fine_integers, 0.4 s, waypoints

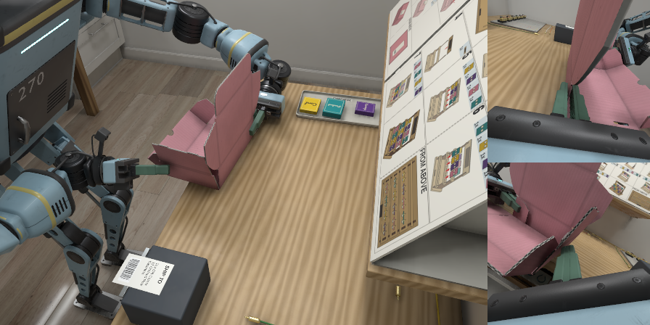R 468 -126 58, 97 26 0, 20 -75 63, 0. L 611 87 39, -13 -97 -20, -99 13 0, 6. Base. Camera 838 -690 682, -22 69 -69, 96 27 -3
46768,-12587,5810,18183,9194,19872,0,61092,8675,3878,12483,-14246,10140,632,0,0,0

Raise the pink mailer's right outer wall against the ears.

47875,-12549,5926,18233,8887,19698,0,61186,8662,3827,12533,-14240,10241,0,10,-1,0
